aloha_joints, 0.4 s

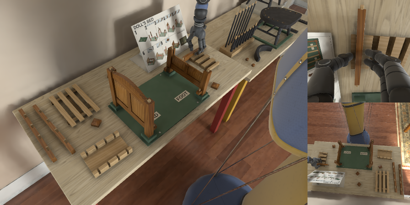R joints 77 70 -124 86 -45 0 -51, 556 -700 809, -4 2 -100, -92 39 5, 31, tips 0 -28 176, 15 26 178, -15 26 178. Torso joints 947. Base. Camera 317 528 1694, 26 -59 -77, -91 -42 2
[1.338, 1.228, -2.160, 1.493, -0.792, 0.006, -0.885, 0.20, 0.000, -0.028, 0.176, 0.015, 0.026, 0.178, -0.015, 0.026, 0.178, 0.947, 0.000, 0.000, 0.000]

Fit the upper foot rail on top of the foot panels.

[1.332, 1.226, -2.160, 1.490, -0.784, 0.005, -0.886, 0.17, 0.000, -0.024, 0.176, 0.015, 0.022, 0.178, -0.015, 0.022, 0.178, 0.947, 0.000, 0.000, 0.000]
